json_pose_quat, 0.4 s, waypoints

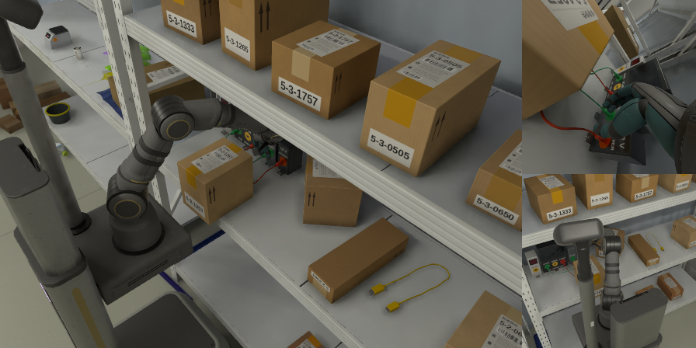R 514 -26 112, 17 -2 -99, 20 98 1, 32, tips 13 17 104, 20 61 105, 5 62 105. Base. Camera -236 -887 1029, 49 57 -66, 76 -65 0
{"arm": {"position": [0.514, -0.026, 0.112], "rotation": [0.086, 0.099, 0.991, -0.003], "gripper": 0.032, "thumb": [0.013, 0.017, 0.104], "index": [0.020, 0.061, 0.105], "middle": [0.005, 0.062, 0.105]}, "base": [0.000, 0.000, 0.000]}

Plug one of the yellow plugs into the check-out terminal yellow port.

{"arm": {"position": [0.484, -0.096, 0.111], "rotation": [0.050, 0.341, 0.937, -0.049], "middle": [0.005, 0.062, 0.106]}}
